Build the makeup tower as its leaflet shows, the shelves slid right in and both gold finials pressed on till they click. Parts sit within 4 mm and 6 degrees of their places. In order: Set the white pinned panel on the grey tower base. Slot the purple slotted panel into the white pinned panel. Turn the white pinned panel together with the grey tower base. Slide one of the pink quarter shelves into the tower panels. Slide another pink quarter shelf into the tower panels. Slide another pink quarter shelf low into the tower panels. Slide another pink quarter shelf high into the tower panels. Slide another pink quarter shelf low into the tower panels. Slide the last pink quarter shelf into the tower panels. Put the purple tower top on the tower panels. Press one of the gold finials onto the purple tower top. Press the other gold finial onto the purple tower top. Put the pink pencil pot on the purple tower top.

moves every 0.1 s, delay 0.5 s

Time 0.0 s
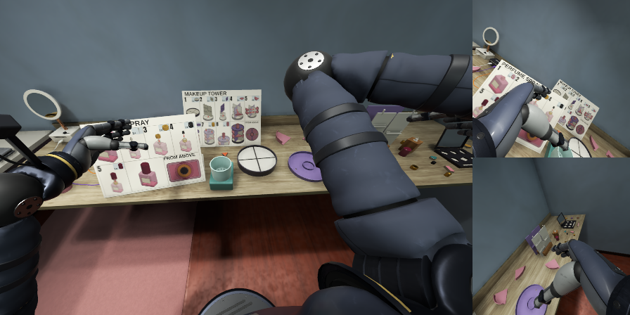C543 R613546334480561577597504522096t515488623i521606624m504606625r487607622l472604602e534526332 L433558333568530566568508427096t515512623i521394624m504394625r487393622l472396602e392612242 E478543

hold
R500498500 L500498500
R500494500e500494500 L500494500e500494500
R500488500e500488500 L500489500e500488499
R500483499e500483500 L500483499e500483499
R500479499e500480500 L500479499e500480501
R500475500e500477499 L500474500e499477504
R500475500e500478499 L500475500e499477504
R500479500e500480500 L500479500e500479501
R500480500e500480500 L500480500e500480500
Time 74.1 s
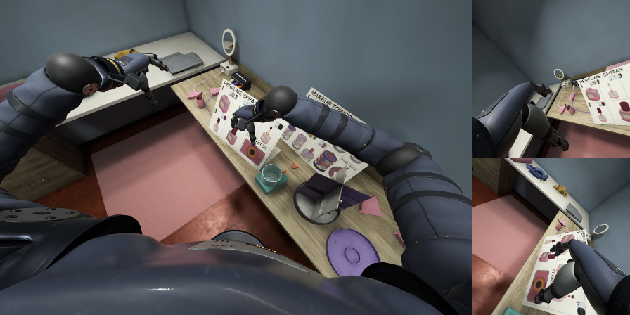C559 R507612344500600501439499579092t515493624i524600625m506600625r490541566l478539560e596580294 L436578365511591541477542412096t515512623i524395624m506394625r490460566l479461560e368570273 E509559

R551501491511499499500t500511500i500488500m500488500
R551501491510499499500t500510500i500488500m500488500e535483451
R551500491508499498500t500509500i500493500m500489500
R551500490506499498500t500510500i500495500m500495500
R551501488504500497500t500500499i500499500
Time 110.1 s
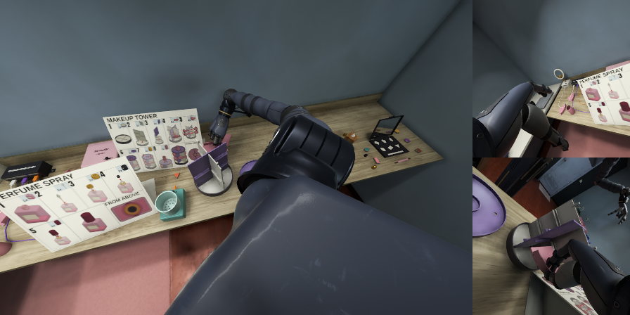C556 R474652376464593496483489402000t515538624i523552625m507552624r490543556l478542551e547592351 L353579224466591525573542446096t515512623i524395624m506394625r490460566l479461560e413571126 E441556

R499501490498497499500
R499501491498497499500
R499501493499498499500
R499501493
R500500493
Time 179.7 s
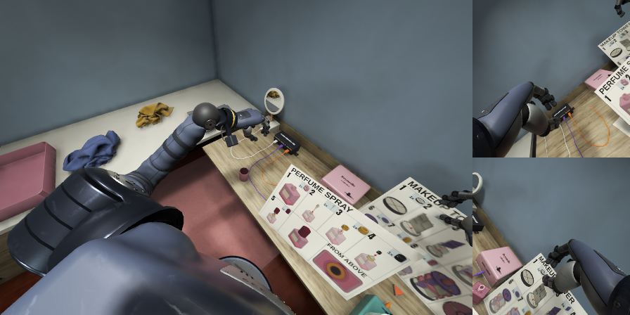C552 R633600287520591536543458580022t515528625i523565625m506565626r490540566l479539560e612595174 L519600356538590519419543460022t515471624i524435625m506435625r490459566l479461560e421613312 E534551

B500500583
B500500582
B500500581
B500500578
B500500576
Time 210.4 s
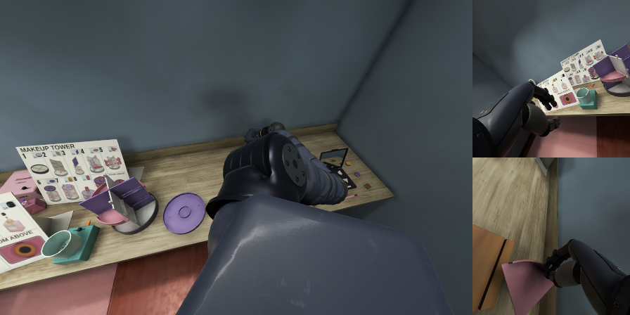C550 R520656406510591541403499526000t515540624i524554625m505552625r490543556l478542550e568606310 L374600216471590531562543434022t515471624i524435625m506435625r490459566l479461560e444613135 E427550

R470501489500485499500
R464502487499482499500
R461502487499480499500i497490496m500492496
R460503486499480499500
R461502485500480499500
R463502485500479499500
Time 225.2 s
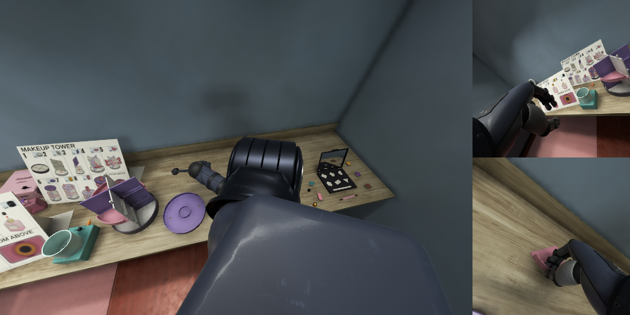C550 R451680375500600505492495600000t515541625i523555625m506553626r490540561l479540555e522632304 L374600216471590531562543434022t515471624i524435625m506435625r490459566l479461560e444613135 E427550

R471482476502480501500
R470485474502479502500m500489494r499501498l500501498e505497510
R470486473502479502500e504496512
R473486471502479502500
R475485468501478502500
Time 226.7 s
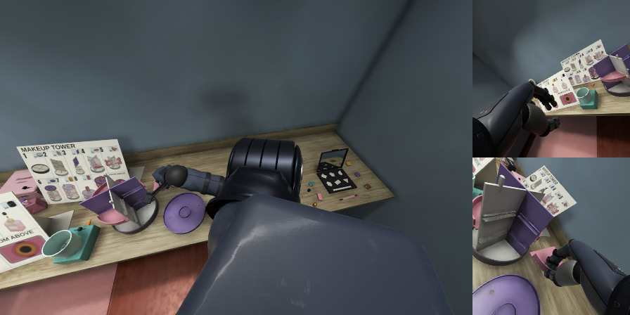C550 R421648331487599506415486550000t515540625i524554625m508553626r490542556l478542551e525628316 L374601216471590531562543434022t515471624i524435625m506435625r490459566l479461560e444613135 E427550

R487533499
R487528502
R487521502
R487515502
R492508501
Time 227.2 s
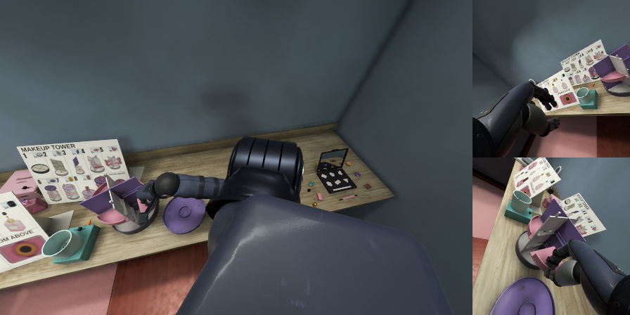C550 R416652316490600503405490528000t515540625i524554625m508553626r490542556l478542551e521629317 L374601216471590531562543434022t515471624i524435625m506435625r490459566l479461560e444613135 E427550

hold
hold
hold
hold
hold
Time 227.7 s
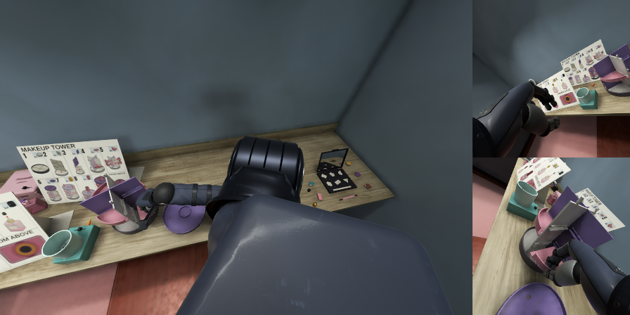C550 R409664316490599502404490528000t515540625i524554625m508553626r490542556l478542551e516630315 L374601216471590531562543434022t515471624i524435625m506435625r490459566l479461560e444613135 E427550

R496500501502498500500
R492500502503497500500t500519492i498493497m497488493r500501500
R491500502503497500500
R492501501502497500500
R493501501
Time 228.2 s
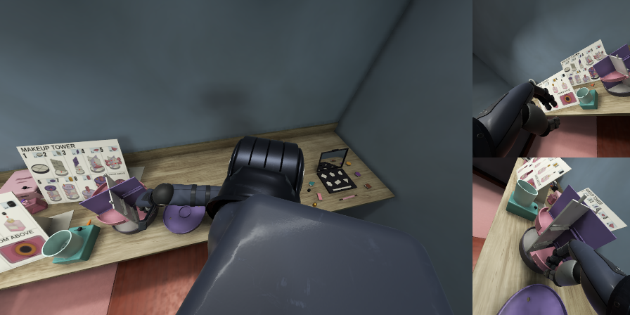C550 R409664316490599502405490528000t515540625i524554625m508553626r490542556l478542551e517630315 L374601216471590531562543434022t515471624i524435625m506435625r490459566l479461560e444613135 E427550

R495500501
R495500500
R494500500
R494500501
R495500501
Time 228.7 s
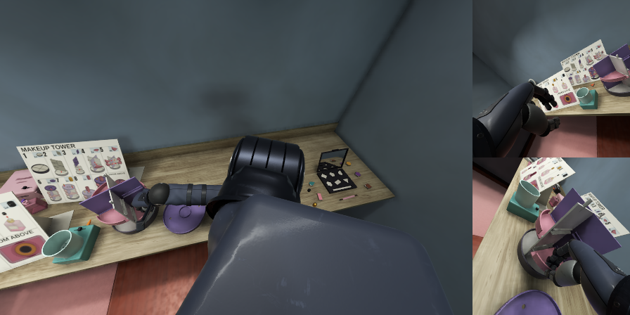C550 R404665317490599506403489523000t515541624i524555625m506553626r490542556l478542551e513630316 L374601216471590531562543434022t515471624i524435625m506435625r490459566l479461560e444613135 E427550

hold
hold
hold
hold
R499500501501500500500t501514495i499494498m499491496
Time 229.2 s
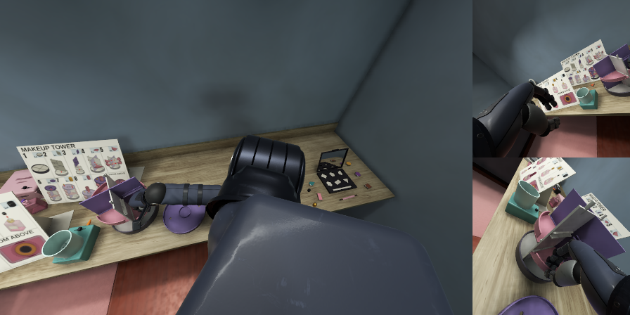C550 R401665317490599506403489523000t515540624i523554625m506553626r490543556l478542551e510630316 L374601216471590531562543434022t515471624i524435625m506435625r490459566l479461560e444613135 E427550

Rt500505499i500498500m500497499
Rt500499500i500501500m500501500
Rt500498500i500502500m500502500
R500500500t500498499i500504499m500504499
Rt500497500i500505500m500505500
Rt500489499i500512500m500512499r500500503l500500503
Ri500508501r500499504l500499503
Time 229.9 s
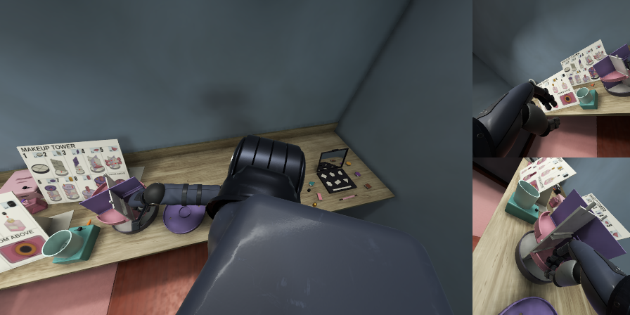C550 R401665318490599507403488522000t515539625i524554625m506553626r490543556l478542551e509630316 L374600216471590531562543434022t515471624i524435625m506435625r490459566l479461560e444613135 E427550

Rt500493500r500498507l501498506
Rt500498500m500502500r500499504l500499504
Rr500500504l500500503
Rr500500502l500500502
Rr500500502
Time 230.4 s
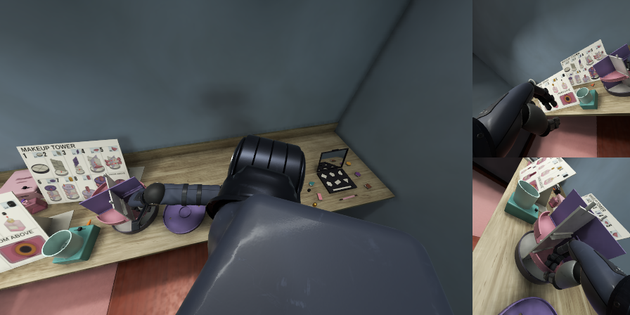C550 R401665318490599507403488522017t515531624i524563625m506563625r490542557l478541552e509630316 L374601216471590531562543434022t515471624i524435625m506435625r490459566l479461560e444613135 E427550

Rr500500502
Rr500500502l500500501
Rr500499501
R500498500
R500490500l501499501
R502482500
R508476499
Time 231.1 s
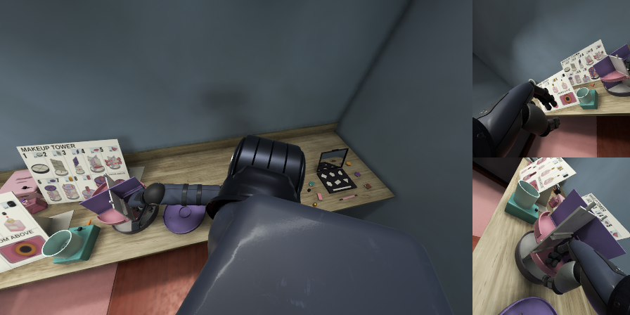C550 R401665317490599506403488522024t515527624i524566626m506567625r490541566l478540559e509630316 L374601216471590531562543434022t515471624i524435625m506435625r490459566l479461560e444613135 E427550

R514472498
R517465498
R519457497
R519453496
R517454495500497500500
R512465490499490500500
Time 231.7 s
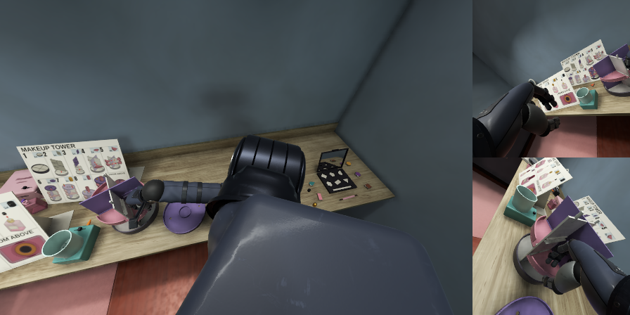C550 R404655317489599507403488522024t515527624i524566626m506567625r490540566l479539560e511629318 L374601216471590531562543434022t515471624i524435625m506435625r490459566l479461560e444613135 E427550

R507480485499483499500
R502494483499479499500
R499503483499478500500
R499507484499478500500
R501507484499478500500
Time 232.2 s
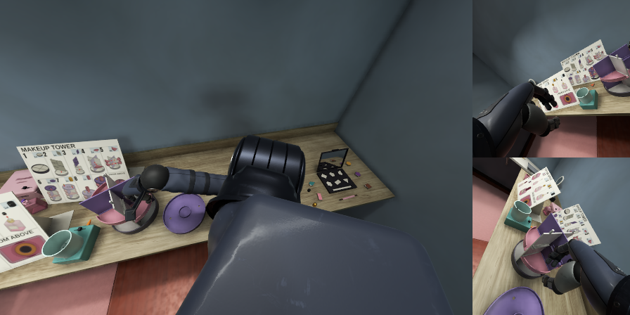C550 R413633315488599506403487519024t515527624i524566626m506567625r490540566l479539560e511626324 L374601216471590531562543434022t515471624i524435625m506435625r490459566l479461560e444613135 E427550

R503507484500479501500
R506507485500479501500
R509507486501478501500
R512507487501478502500
R515507488501479502500
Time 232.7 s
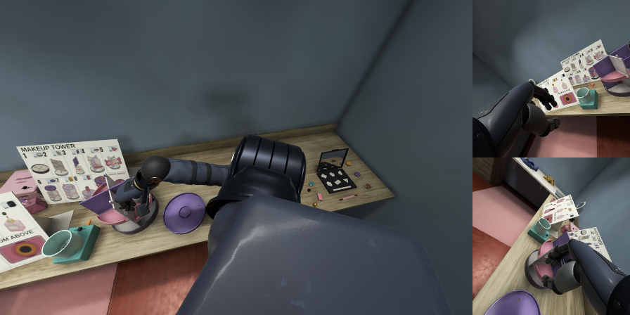C550 R414632304488599500404488476024t515527624i524566626m506567625r490540566l479539560e511622332 L374601216471590531562543434022t515471624i524435625m506435625r490459566l479461560e444613135 E427550

R517507489501479502500
R518507490501478502500
R518507492501478501500
R519507495502479501500e505491509
R521507497503479501500e505492508
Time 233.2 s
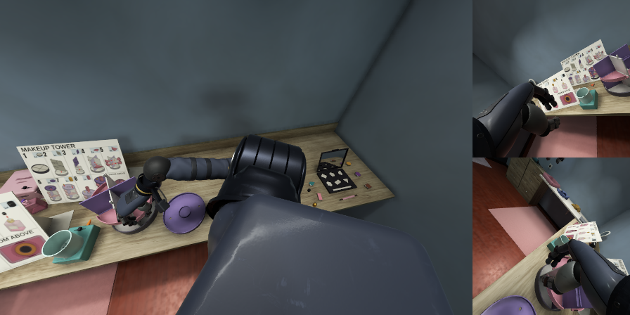C550 R419636297486599497419487442024t515527624i524566626m506567625r490540566l479539560e515617339 L374601216471590531562543434022t515471624i524435625m506435625r490459566l479461560e444613135 E427550

R522507498503478501500
R523507500504478500500
R523507503505479500500
R523507505505479500500
R524507507504479499500
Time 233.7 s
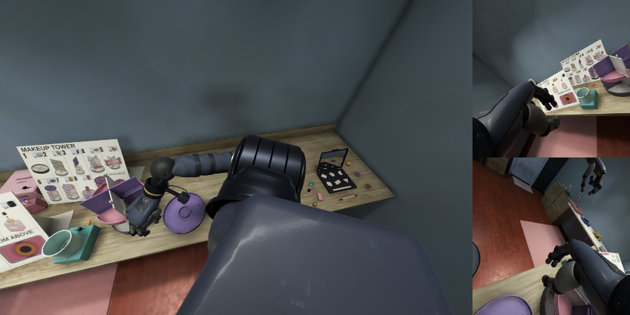C550 R429640293485599495450488414024t515527624i524566626m506567625r490540566l479539560e518611345 L374601216471590531562543434022t515471624i524435625m506435625r490459566l479461560e444614135 E427550

R524506509505479498500
R523506512506479497500
R523507514506479497500
R522507516506480496500
R523507517507480496500
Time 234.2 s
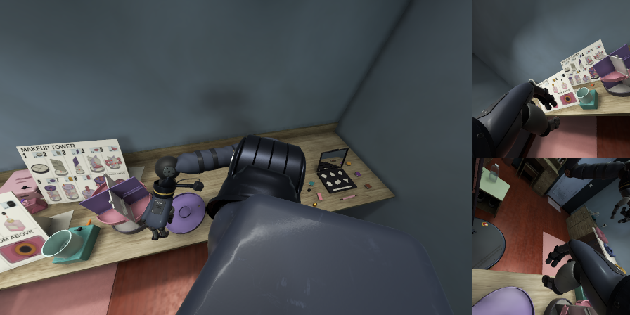C550 R441643294485599497488495401024t515527624i524566626m506567625r490540566l479539560e520604350 L374600216471590531562543434022t515471624i524435625m506435625r490459566l479461560e444613135 E427550

R522506519507480496500
R521506520506480496500
R520507521505479495500
R519507522505479495500
R517506523504479495500
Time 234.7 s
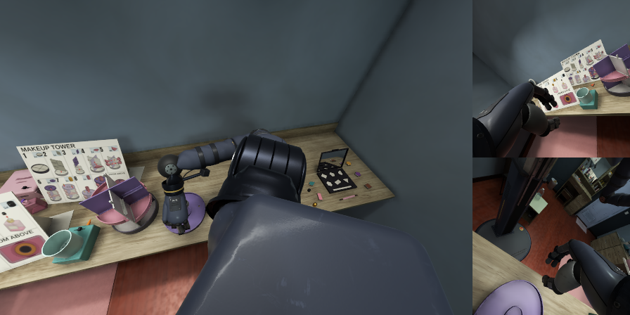C550 R456648303491599505532507405024t515527624i524566626m506567625r490540566l479539560e520598355 L374600216471590531562543434022t515471624i524435625m506435625r490459566l479461560e444613135 E427550

R516506524504480494500
R516507524504480493500
R516507522504479494500
R516506521503479495500e497489506
R517506519503479495500e498488506
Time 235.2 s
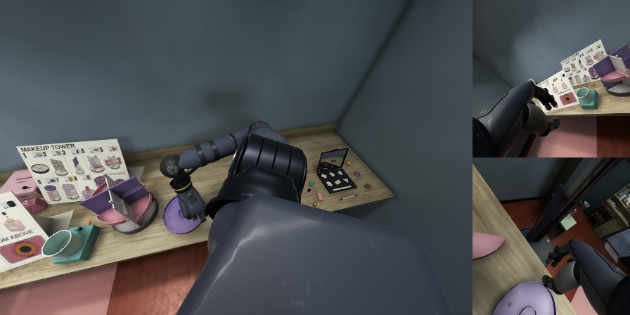C550 R466651314495599511563512423024t515527624i524566626m506567625r490540566l479539560e519593358 L374600216471590531562543434022t515471624i524435625m506435625r490459566l479461560e444613135 E427550

R518507516502479496500e502492503
R519507513501479497500
R520506512501479497500
R520507510501478497500
R521511508500478498500
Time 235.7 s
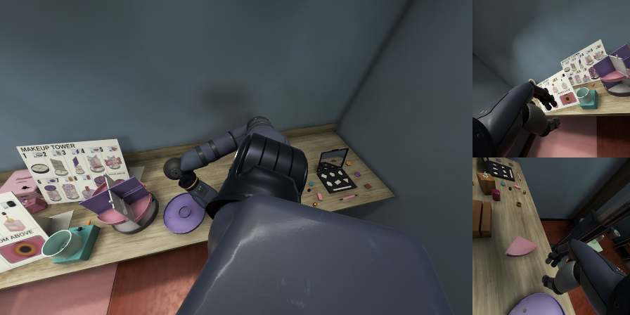C550 R475654326500599517589507455024t515527624i524566626m506567625r490540566l479539560e518589361 L374600216471590531562543434022t515471624i524435625m506435625r490459566l479461560e444613135 E427550

R520515507500480498500
R516526506500484498500
R511535504500489499500
R505532502
R501522501500499500500
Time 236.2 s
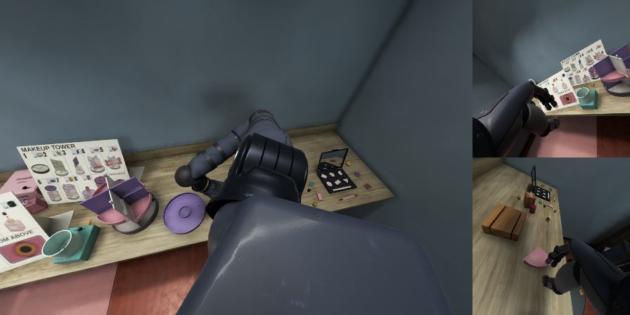C550 R485659333499598518600502495024t515527624i524566626m506567625r490540566l479539560e522585362 L374601216471590531562543434022t515471624i524435625m506435625r490459566l479461560e444614135 E427550

R500511500
hold
hold
R500500500
hold
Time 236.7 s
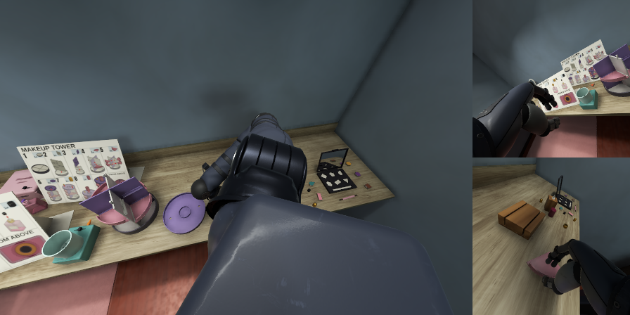C550 R492674336497598518599500516024t515527624i524566626m506567625r490540566l479539560e523590359 L374601216471590531562543434022t515471624i524435625m506435625r490459566l479461560e444613135 E427550

hold
R501507499
R502515499500499500500
R502517499
R502516499
R501514500
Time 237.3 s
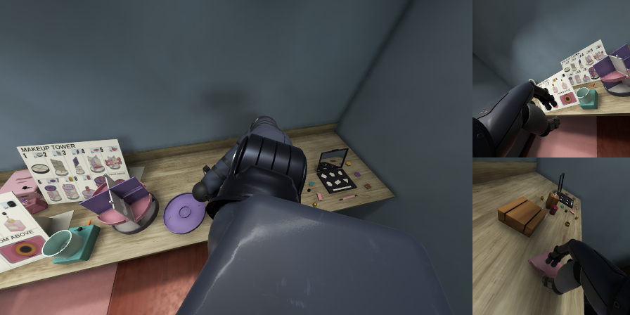C550 R492676336497598517599500516024t515527624i524566626m506567625r490540566l479539560e523590359 L374601216471590531562543434022t515471624i524435625m506435625r490459566l479461560e444613135 E427550

R500511500
R500506500
hold
hold
Rt500504500i500495500m500496500
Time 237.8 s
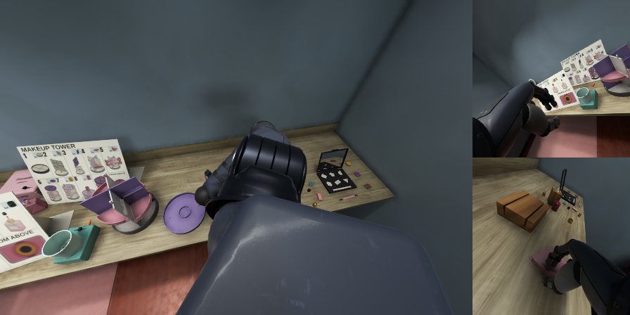C550 R492684335497598517599500517024t515527624i524566626m506567625r490540566l479539560e522595357 L374601216471590531562543434022t515471624i524435625m506435625r490459566l479461560e444613135 E427550

Ri500494500m500495500
Rt500504500i500494500m500495500
Rt500504500i500494500m500495500
Rt500504500i500494500m500495500
Rt500504500i500494500m500495500
Rt500504500i500493499m500495500
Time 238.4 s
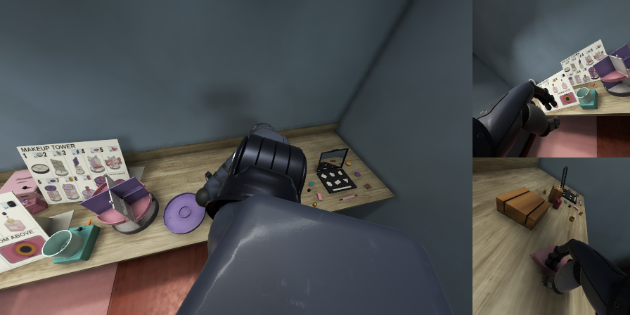C550 R492686335497598517599500517018t515530624i524562626m506564625r490540566l479539560e522596356 L374601216471590531562543434022t515471624i524435625m506435625r490459566l479461560e444613135 E427550

Rt500504500m500495500
Rt500504500m500495500
Rt500503499i499498499m500499499
Rt501510496i498495498m500497497r500501498l500501498
Rt502516494i497492497m499494496r500500497l500500497
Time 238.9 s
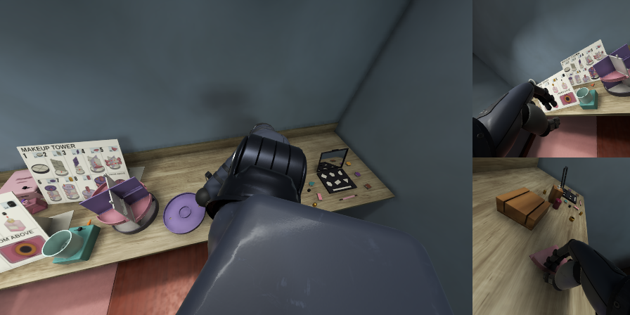C550 R492685335497598517599500517005t515535624i524553626m506556625r490540566l479539560e522595356 L374601216471590531562543434022t515471624i524435625m506435625r490459566l479461560e444613135 E427550

R500498500500500499500t502517493i498491496m499493496l501500497
R499488499501500495500t502516494m499492496r500500497l501500497
R498477499501500493500m500493497r500500497
R498470499501500493500i497491497l500500498
R499467500501501495500r500500497l500500498e493486509
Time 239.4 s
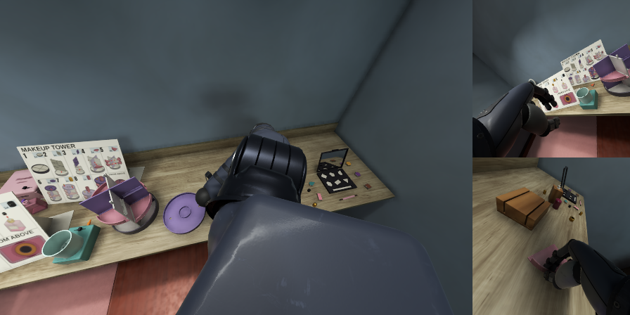C550 R492685335497598517599500517000t515538624i523551625m506554624r490540564l479539558e522595356 L374601216471590531562543434022t515471624i524435625m506435625r490459566l479461560e444614135 E427550

R494469498501507499500e489481512
R489472495501513501500m499492496r500501497l500501498e490485509
R486481493502518503500
R483489492502521504500
R482493490502522503500r499501499l500501499
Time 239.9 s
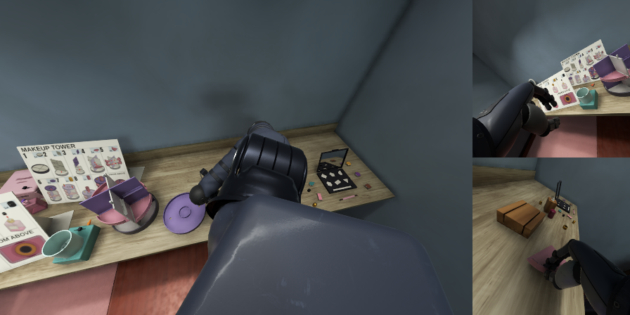C550 R492673335506598519598490517000t515538624i524551625m507553625r490540560l479539554e519592359 L374601216471590531562543434022t515471624i524435625m506435625r490459566l479461560e444614135 E427550

R483493489502522503500
R483493488501522504500
R484493486500522504500r500501499l500501499
R485493483500522505500
R485493481499521505500
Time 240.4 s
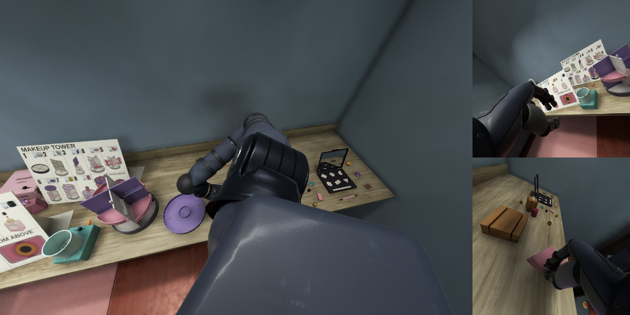C550 R484663331508598520598495483000t515538624i524551626m507553625r490541557l479541552e515589361 L374601216471590531562543434022t515471624i524435625m506435625r490459566l479461560e444613135 E427550

R486493480498521506500
R486493479497521507500
R486493478497521506500
R486493478497521506500
R484493478496521506500e507503498
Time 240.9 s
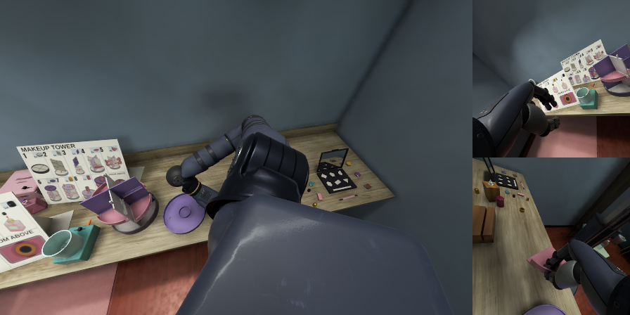C550 R475659322508598517583503444000t515538624i524551626m507553625r490542556l478542551e514590360 L374601216471590531562543434022t515471624i524435625m506435625r490459566l479461560e444613135 E427550

R483493480495521505500e507505497
R482492480494521504500
R480492482494521504500
R479493483494521504500
R478493484493520504500
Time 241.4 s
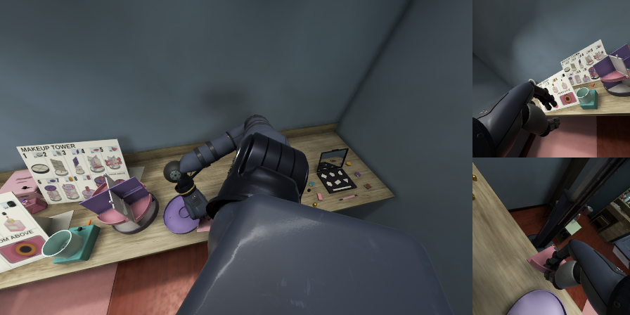C550 R467655310502599510553507416000t515538624i524551626m507553625r490542556l478542551e517591360 L374601216471590531562543434022t515471624i524435625m506435625r490459566l479461560e444613135 E427550

R478493485493520504500
R478493487494521503500
R478493490494521503500
R477493492494521502500
R477493494494522501500
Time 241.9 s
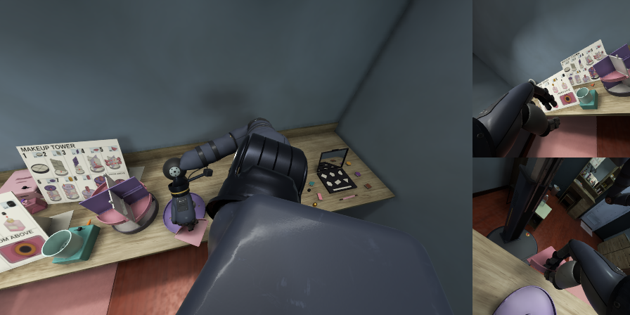C550 R456651300497600498516499401000t515538624i524551626m507553625r490542556l478542551e519593358 L374600216471590531562543434022t515471624i524435625m506435625r490459566l479461560e444613135 E427550

R477493496494522500500
R477493498494521500500
R477492500495521500500
R478493503496522499500
R479493505496522498500
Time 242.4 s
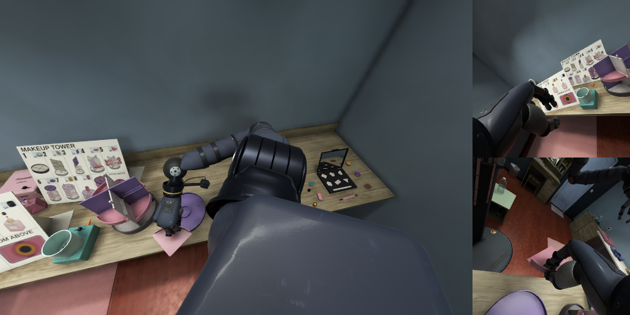C550 R443647294491599489476488404000t515538624i524551626m507553625r490542556l478542551e521595357 L374600216471590531562543434022t515471624i524435625m506435625r490459566l479461560e444613135 E427550

R480492506496522498500
R481492507496521498500
R482492510497521498500
R483493512497522497500
R485493512497522497500
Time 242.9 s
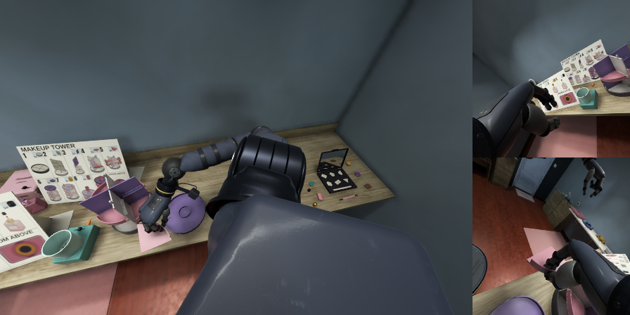C550 R430643295488598485439480423000t515538624i524551626m507553625r490542556l478542551e521598355 L374600216471590531562543434022t515471624i524435625m506435625r490459566l479461560e444613135 E427550

R488493513497522497500
R492492514498522497500
R494492514498522497500
R497493514498522497500e502515485
R500493514498522496500
